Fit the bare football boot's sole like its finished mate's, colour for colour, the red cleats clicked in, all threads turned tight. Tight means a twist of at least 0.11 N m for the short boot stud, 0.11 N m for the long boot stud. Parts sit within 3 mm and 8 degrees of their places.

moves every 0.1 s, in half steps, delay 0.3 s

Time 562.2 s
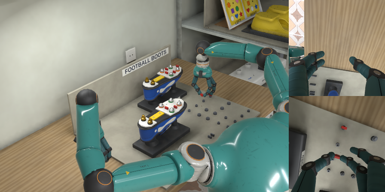C530 R557749682500600499593500463024t500486646i512541647m488514648e623689647 L448726534500600500418500558062t500540645i512461646m488461647e461698468

R449444421500502500500
R448446420
R448448420
R448452420
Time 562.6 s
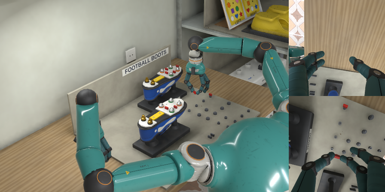C530 R546736665500600500592500462024t500486646i512541647m488514648e618681643 L448726534500600500418500558062t500540645i512461646m488461647e461698468

R451460422500502500500
R455468428
R461482440e467482477
R470496454e473486482
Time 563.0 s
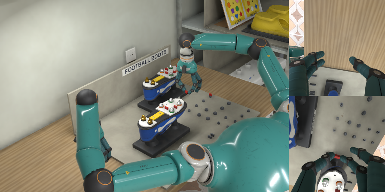C530 R535726648500600500592500461024t500486646i512541647m488514648e609675638 L448726534500600500418500558062t500540645i512461646m488461647e461698468

R482508471
R491514486
R498512496
hold
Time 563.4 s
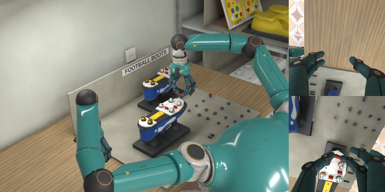C530 R529724638500600500592500461024t500486646i512541647m488514648e604672634 L448726534500600500418500558062t500540645i512461646m488461647e461698468

hold
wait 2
R499504502495500496500
R500508500490502493500
R500510500493500492500
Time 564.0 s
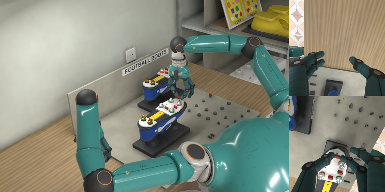C530 R528725636500600500592500461024t500486646i512541647m488514648e603673634 L448726534500600500418500558062t500540645i512461646m488461647e461698468

R500506500498500496500
R500504500
R500504500
hold
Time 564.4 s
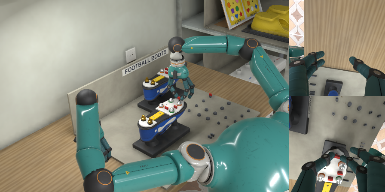C530 R528727637505600496592494461024t500486646i512541647m488514648e601674634 L448726534500600500418500558062t500540645i512461646m488461647e461698468

R500502500
hold
hold
Rt500497499m500503500
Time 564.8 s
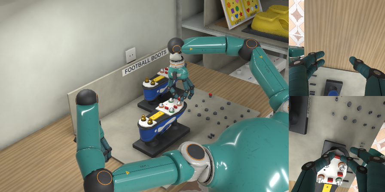C530 R528728637505600496592494460024t500486646i512541647m488514648e601675634 L448726534500600500418500558062t500540645i512461646m488461647e461698468

hold
Rt500497499
Rt500495500m500503500
Rt500494501
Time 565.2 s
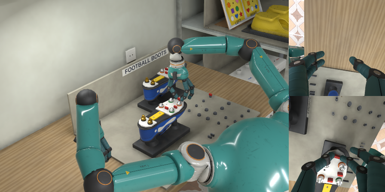C530 R528728636505600496592494460026t500485645i512541647m488515648e601675635 L448726534500600500418500558062t500540645i512461646m488461647e461698468

Rm500503500
Rm500503499
Rt500497501
Rt500497501
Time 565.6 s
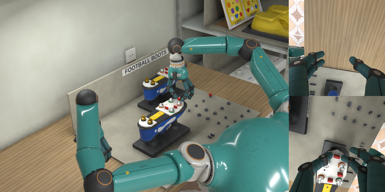C530 R529728636505600496592494460033t500479645i512541647m488518648e601675635 L448726534500600500418500558062t500540645i512461646m488461647e461698468

Rt500496501
Rt500497500
hold
R500500500t500503500i500496500m500499500
R500494500t500503500i500488500
R500486500
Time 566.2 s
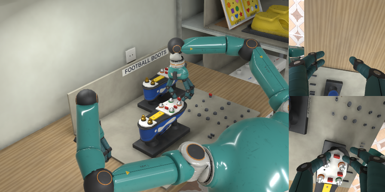C530 R529728636505600496592494460038t500476646i512541647m488521647e601674635 L448726534500600500418500558062t500540645i512461646m488461647e461698468

R500480500i500488500
R501478498i500488500
R508484493500500497500t500507498i500496499m500495498
R514494488501500496500t500501500i500497500m500500499
